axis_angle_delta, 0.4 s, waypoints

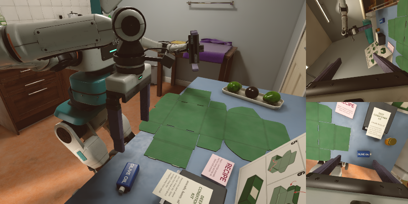R 417 -344 146, 0 0 -100, 0 -100 0, 128. L 484 55 275, 22 -97 12, 17 -8 -98, 128. Base. Camera 611 -674 438, -34 81 -48, 92 39 1

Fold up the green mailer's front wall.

right position: 0.0 0.0 0.0; rotation: 0.99 0.03 -0.14 0.1
left position: -11.0 -8.7 -2.8; rotation: 0.49 -0.56 -0.66 38.9
base: 0.0 0.0 0.0
